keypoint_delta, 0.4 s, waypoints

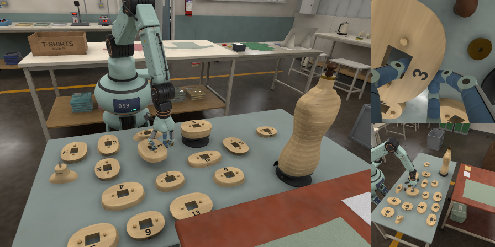R -75 576 818, 1 100 1, 86 -1 52, 24, tips 0 -46 146, 5 4 145, -5 4 145. Base. Camera 635, 2 49 87, 100 -3 0

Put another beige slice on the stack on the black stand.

R547443568515501480483501521t500524494i478486483m523486482 B500500500
